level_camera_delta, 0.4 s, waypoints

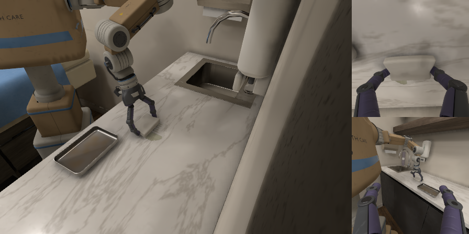R -612 275 496, 97 7 25, 26 -7 -96, 126, tips 0 -74 146, 0 74 147. L -94 474 525, 30 94 -17, 49 0 87, 84, tips 0 50 146, 0 -51 146. Camera 1400, 2 64 76, 100 -3 0

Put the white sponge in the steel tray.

R501500501500500500500 L548501472500500500485t500498500i500505500
